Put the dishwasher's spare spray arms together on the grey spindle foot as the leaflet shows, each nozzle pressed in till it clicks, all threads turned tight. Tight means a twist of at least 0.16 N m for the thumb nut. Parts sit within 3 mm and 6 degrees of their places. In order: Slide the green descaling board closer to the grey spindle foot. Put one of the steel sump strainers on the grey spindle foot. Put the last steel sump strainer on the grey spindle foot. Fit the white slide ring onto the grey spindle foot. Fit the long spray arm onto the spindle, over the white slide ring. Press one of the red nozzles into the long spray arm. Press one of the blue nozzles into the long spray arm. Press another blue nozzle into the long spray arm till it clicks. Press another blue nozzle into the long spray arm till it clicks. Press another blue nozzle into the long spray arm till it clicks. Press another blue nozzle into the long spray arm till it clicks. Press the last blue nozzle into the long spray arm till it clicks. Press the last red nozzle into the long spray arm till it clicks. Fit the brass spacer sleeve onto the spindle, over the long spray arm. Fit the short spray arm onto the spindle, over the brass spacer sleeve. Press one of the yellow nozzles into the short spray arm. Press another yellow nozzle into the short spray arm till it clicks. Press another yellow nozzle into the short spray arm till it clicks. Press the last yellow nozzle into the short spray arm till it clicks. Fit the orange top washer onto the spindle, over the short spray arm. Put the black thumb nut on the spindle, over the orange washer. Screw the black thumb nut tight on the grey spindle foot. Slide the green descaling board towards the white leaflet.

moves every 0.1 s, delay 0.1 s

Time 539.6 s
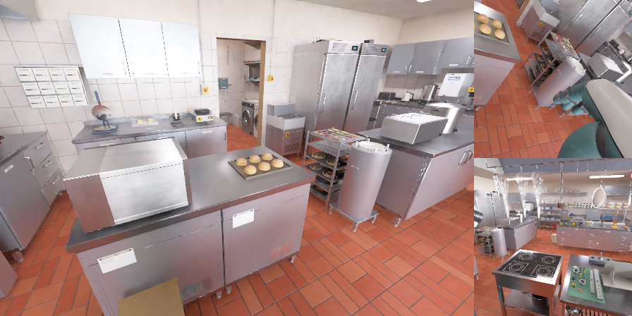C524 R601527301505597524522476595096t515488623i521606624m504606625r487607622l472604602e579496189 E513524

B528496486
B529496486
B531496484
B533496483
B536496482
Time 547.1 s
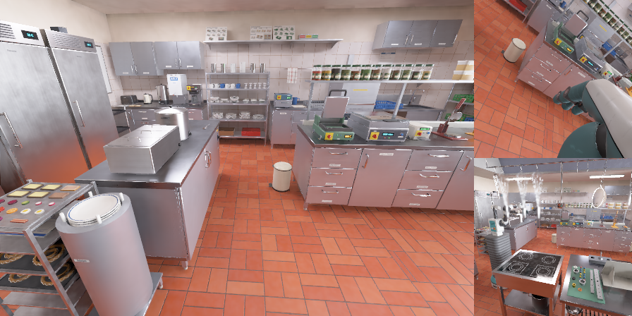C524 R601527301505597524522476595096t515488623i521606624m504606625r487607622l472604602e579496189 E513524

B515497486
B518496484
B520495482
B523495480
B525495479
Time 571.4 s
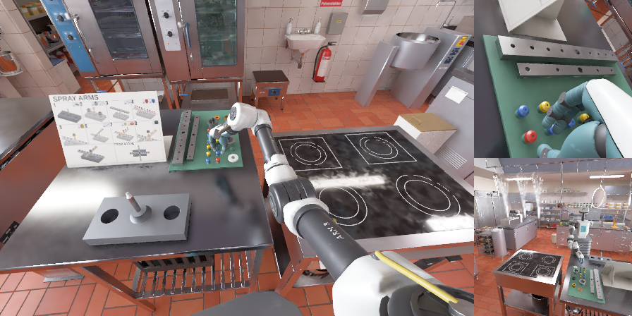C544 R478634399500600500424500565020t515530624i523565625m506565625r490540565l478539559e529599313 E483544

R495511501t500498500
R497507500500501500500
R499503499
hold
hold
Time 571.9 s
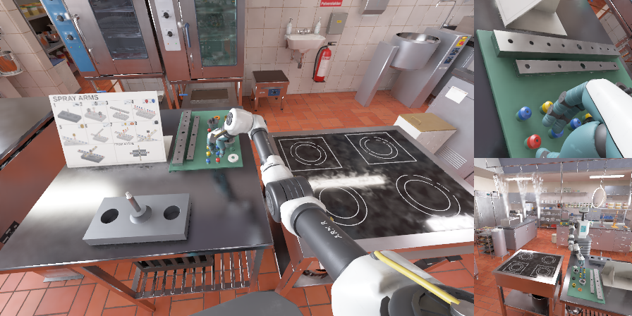C544 R476639400500600500426500568024t515527624i523566625m507566626r490540566l478539560e527598314 E483544

R499508499
R498518500
R498522500
R499516500t500505500i500495500m500494500
R499509499501500500500
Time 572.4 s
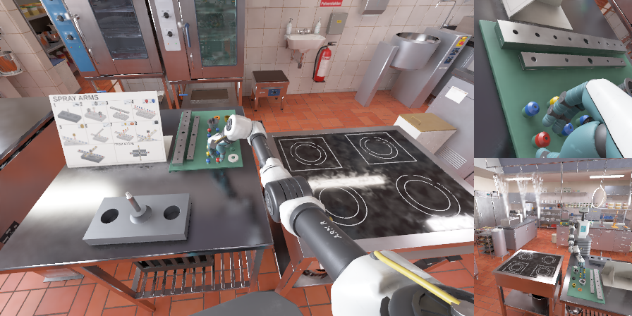C544 R476646400500600499426500568024t515527624i523566625m507566626r490540566l478539560e526598314 E483544

R499503499t500505500i500495500m500494500
Rt500505500i500495500m500494500
Rt500504500i500495500m500494500
R500499498t500499500i500494500m500499499
R500499498t501507498i500497499m499496498
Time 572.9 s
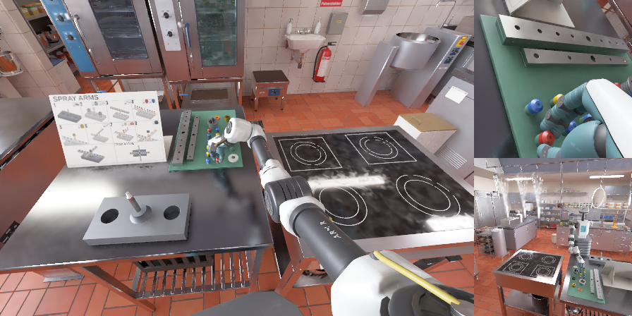C544 R476648401500600500426500568012t515532625i524559626m507558627r490540566l478539560e526598314 E483544

Rt502521493i499492497m499491495r500500498l501500498
Rt504531487i498488494m499486493r500500497
R503498496t503524491i498490496m499489495l501501497
R506498492t502524491i497488496m499488495r500500497
R512498487499500498500t502522491i497487495m499487494r500500497l501500497
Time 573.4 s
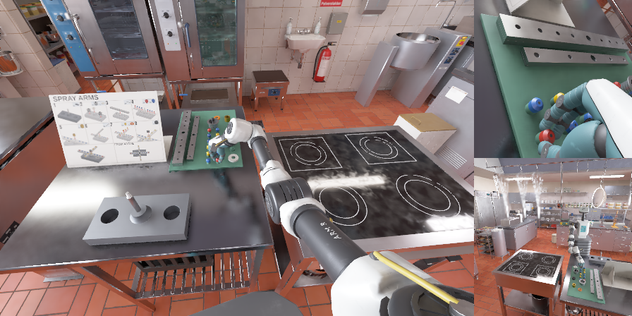C544 R476648400500600500426500568008t515536624i525559626m506559626r490540563l479540557e527598313 E483544

R517499482498500497500t503523490i496484493m500484492r500500497l500500498
R521499478497500496500t503526488i496482492m500482490r500500497l500500498
R523499477496499496500t504529486i496481491m500481490r500500497l500500498
R524499476496499496500i497480492l500501498
R523499477496500496500m500482491r500501498l500501498
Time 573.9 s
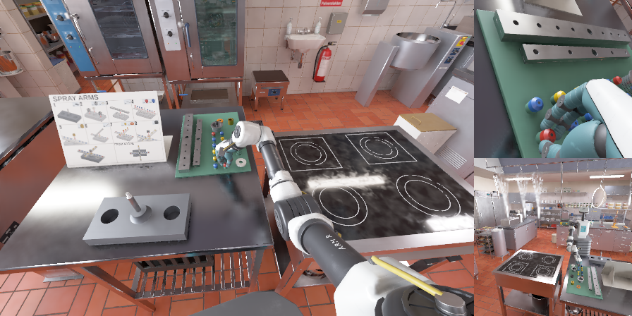C544 R486648391505600497426506567007t515537624i524560625m504557625r490540559l479540553e533608307 E483544

R523499477m502486493
R523499477498500498500t504525488i493474489m502496499l500501499
R523499477t504522489i494482493m501494497r499501499l500501499
R522498478t503514492l500501499
R522498479t503515493i497488495m501493497r499501499
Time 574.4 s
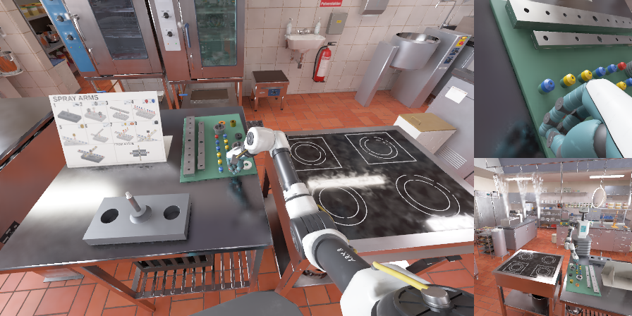C544 R498648381508599494426510567000t515552618i523553624m504546620r490541557l478542552e542615300 E483544

R522498479499500500500t500490506i501499501m503506505r500499509l501497508
R520499480m503506505
R516499482t500492505i499497501
R509498489t500503499i497493497m501501500r500500501l500500501
R503498496t500506498i497491497m500498499r500500497l501500497
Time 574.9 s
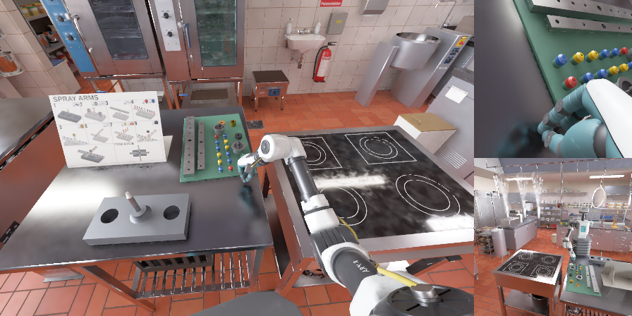C544 R508648371508599493426510567000t517549622i525555627m506547623r490540565l479539559e554620293 E483544

Rt499499501i498494498m500502501
R499498499t499496501i499496499m500503502
R493492502501500500500t498493501i500498499m500505502
R483483507501500501500t498486502i500504500m500512503r500500501l500500501
R470476515502500503500t498479502i501511500m500517502r500500502l500500502
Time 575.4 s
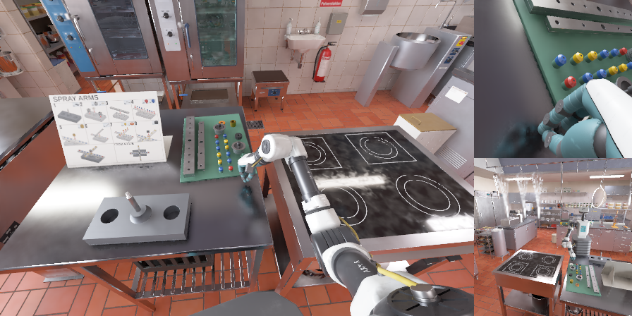C544 R507647372508600494426510567000t517548621i525555626m505547623r490540562l479539556e554620293 E483544

R460475520503500503500t498478502i501512500m500514501r500501503
R454478524504500503500i500509500m500511501r500500502l500500502
R452483525504500504500t500495500i499504499r500500502
R459494521503500504500m500504501
R472506514t500500501
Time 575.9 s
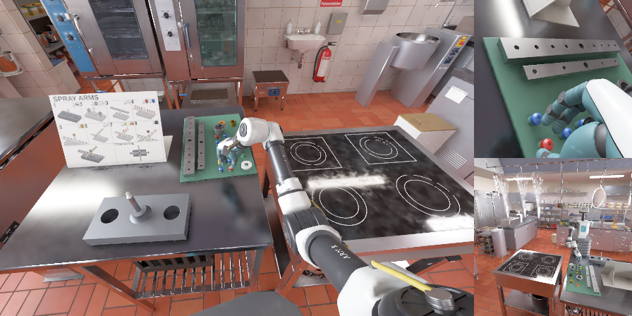C544 R484637385501600498426502567026t515526623i524567626m506567626r490540566l479539559e535612303 E483544

R485510507502500501500t500501501i499500500m501500499
R494505502
R499500499i500499500
hold
hold
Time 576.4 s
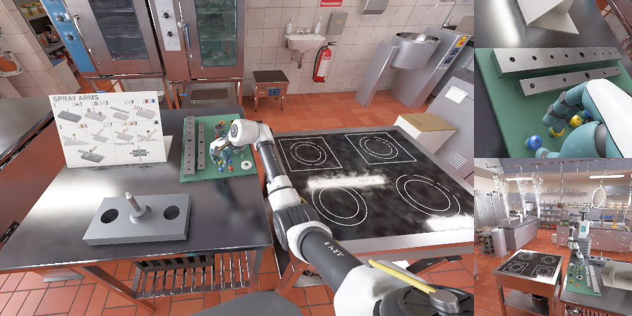C544 R480640387500600500426500567025t515527624i524567625m507567625r490540566l479539559e532612304 E483544

R499507499
R499516499
R499520498
R500516499t500505500i500495500m500495500
R500510499
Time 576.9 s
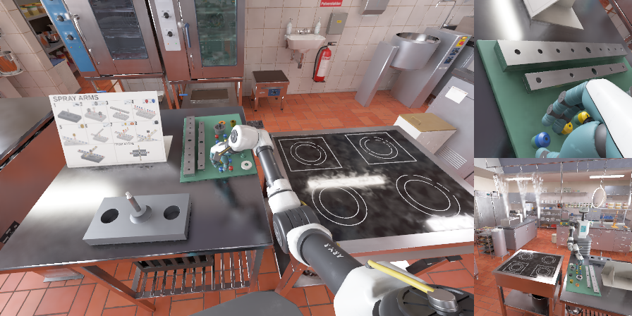C544 R480647387500600500426500567024t515527624i524567625m507567625r490540566l479539559e532613303 E483544

R500503499t500505500i500495500m500495500
R499499498t500505500i500494500m500495500
Rt500504500i500494500m500495500
Rt500500499i500498500m500495500
Rt501508497i499496498m499497498
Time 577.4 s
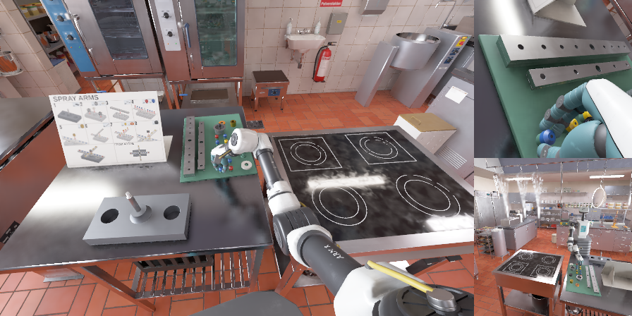C544 R480649387500600500426500567012t515532625i525559626m507560626r490540566l479539559e532613302 E483544

Rt502521492i498491496m499493495r500500497l500501498
R500499499t504531487i497486494m499488493l501500497
R503498496t503529488r500500497l501500497
R507498493i497486494r500500497l501501497
R514498489499500499500i497485494m499487494r500500497l500500498
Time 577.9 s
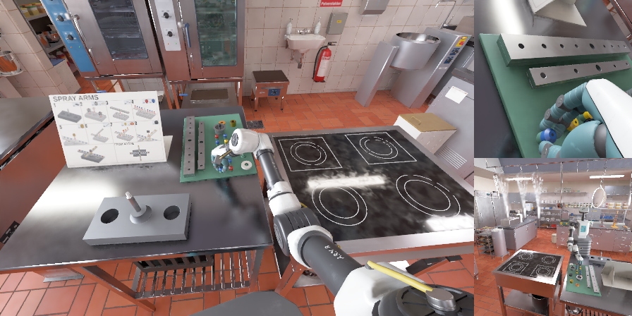C544 R481648386500600501426499567008t514537623i525560625m506560625r490540562l479539556e533614301 E483544

R520499485498500498500t505528487i496482493m499483492r500500497l500500498
R523499483497500497500m499483491r500500497l500500498
R523499482497500497500i495482492l500501498
R523499482497500497500i495481492r500501497l500501498
R522499482497500497500
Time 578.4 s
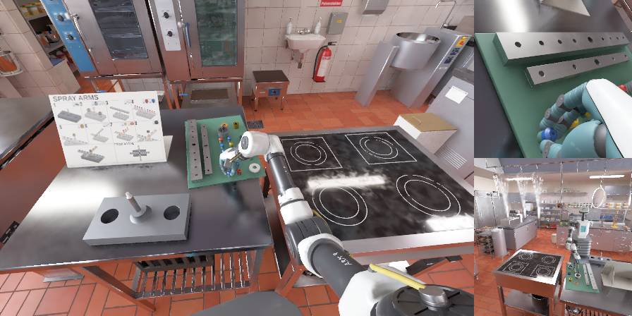C544 R491648380503600498426504567007t514537623i524560626m504559625r490540559l479540553e539617298 E483544

R520499479
R517499476498500498500m501485493r499501499l500501499
R513499473
R509499471
R507500470499500499500t504527487r500502499l500501500
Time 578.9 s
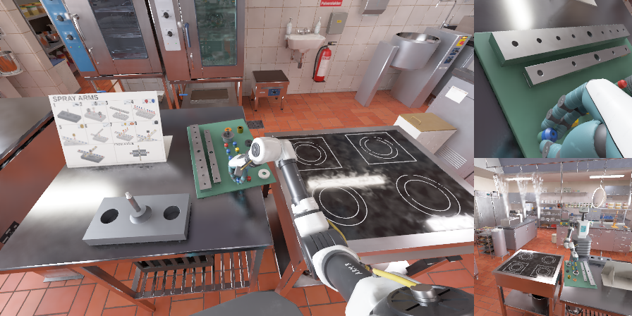C544 R499648369506600495426507567007t514537623i522561626m504559625r490541556l478541551e548622291 E483544

R505500469
R504499469
R503499468
R503500468
R503500468
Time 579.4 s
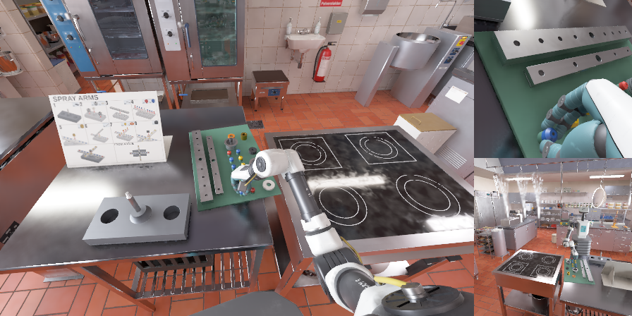C544 R502648354506600495426508567007t514537623i522561626m504559625r490543556l478542551e556627280 E483544

R503499468
R503499468
R502499469
R502499473t503527487i498479491
R501499482
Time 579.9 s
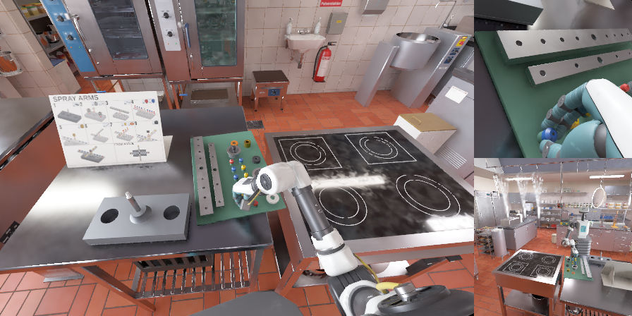C544 R503648340506600495426508567007t514537623i523561626m504559625r490543556l478542551e562629270 E483544

Rt502521492i498484494m501489495
R499499498t501507498i498495499m500496499
Rt501499500i499502500m500501500
R499498499t501497500i498504500m499503500
Rt500496500i499505500m499505500
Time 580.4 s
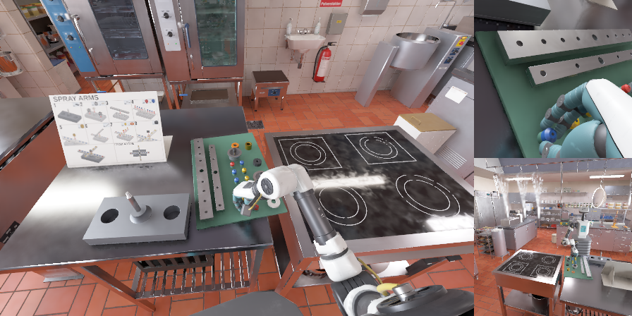C544 R503648339506600495426508567012t514535624i524563626m504561625r490543556l478542551e563629270 E483544

Rt500492500i499506500m501508500r500498504l501498503
R499498500m502506500r500499503l500499503
R499491500i501501499m502502500r500498507l500499504
R499484500r500500504l500499502
R499479499t501499501i501499500m501499500r500500504l501498504
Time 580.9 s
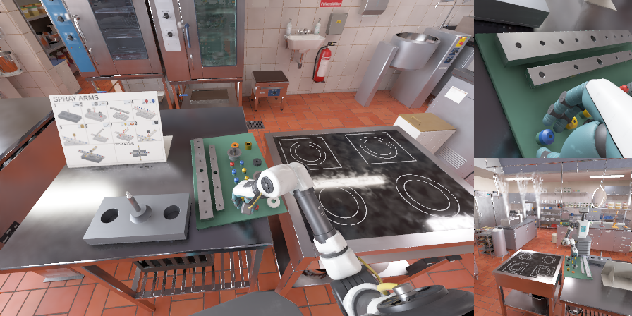C544 R503646339506600495426508567025t514527624i523567625m506567625r490541561l478541555e563629271 E483544

R499480499r500500502
R499487499r500500502l501500504
R499494500r500500502l500500502
Rr500500501
Rr500499501
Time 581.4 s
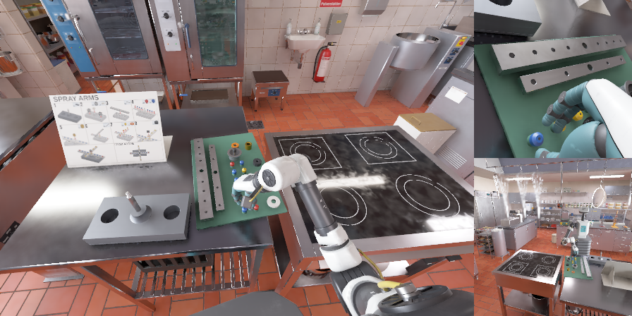C544 R503640339506600495426508567025t515526625i524567626m506567625r490541565l479539559e563627275 E483544

hold
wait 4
R497493513500501500500t500499500i500501500m500501500
R495486528500502501500
R493483543501503501500
R492485550501504501500
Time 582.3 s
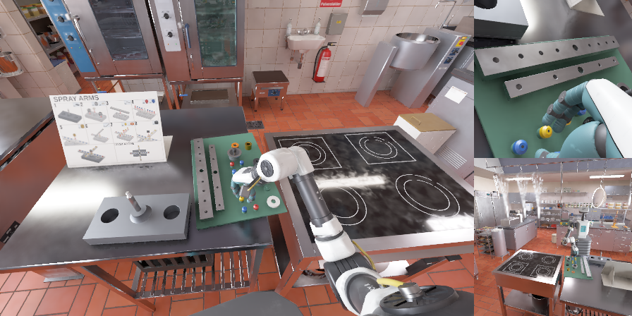C544 R502636349505600495428508569027t515526625i524568626m506568625r490540566l478539559e558625283 E483544

R492486554502504501500
R491487554502504501500
R492488556502504501500
R492490555502504502500
R492491556503504502500
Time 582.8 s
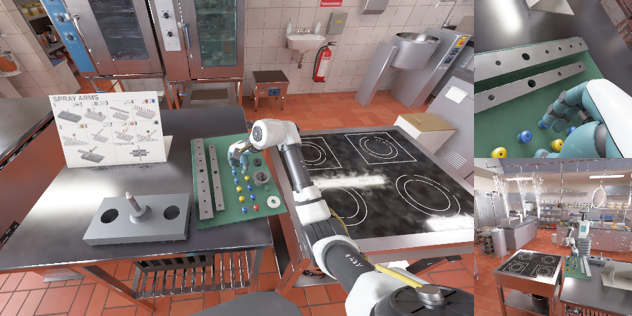C544 R499631375503600495432505573027t515525625i524568626m506568625r490540566l478539559e549618297 E483544

R492493554503504501500
R492495553503504501500
R492498550503503501500
R494505541503503501500
R496511529
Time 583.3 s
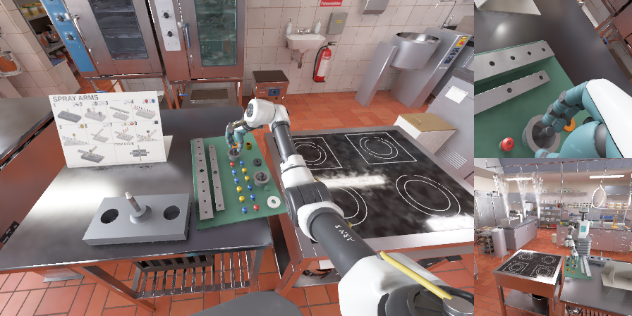C544 R494630403500600498437502577027t515525625i524568626m506568625r490540566l478539559e537598315 E483544

R498510515
R499503505502501500500
hold
hold
hold
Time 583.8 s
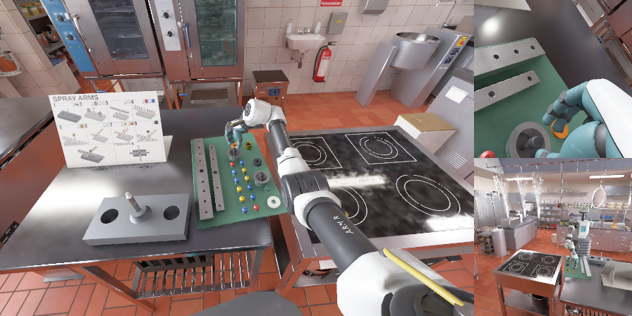C544 R494633408500600500438500578027t515525625i524568626m506568625r490540566l478539559e536595316 E483544

hold
hold
hold
R500498498
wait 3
R499506498
R499513497
R499517496
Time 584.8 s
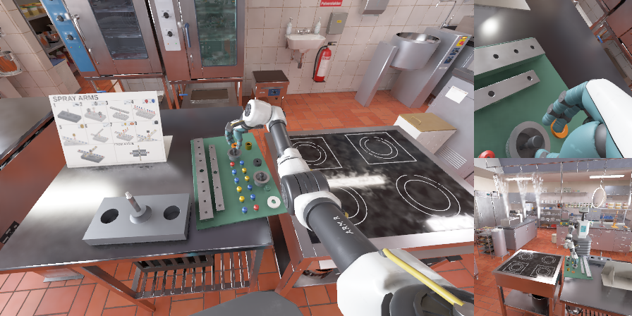C544 R494634408500600500438500578027t515525625i524568626m506568625r490540566l478539559e536595316 E483544

R500515498t500507500i500493500m500494500
R500509499t500504500i500497500m500499500
R499503499t501510498i499495499m500496499r500500499l501500499
Rt500506500i500493500m500495500r500500501l501500500
R499498498t500504500i500495500m500496500
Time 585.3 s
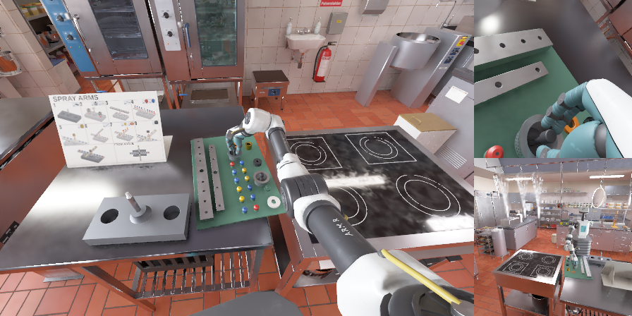C544 R494641407500600500438500578018t515531624i524564625m506565625r490540566l479539559e536597315 E483544

Rt499502501i500495500m500496501r500500501l500500501
Rt500501499m500499500
Rt501507498i499495499m500497499r500500498l500500499
Rt501512496i499494498m500496498r500500497l501500497
Rt502514495i499493497m500495497
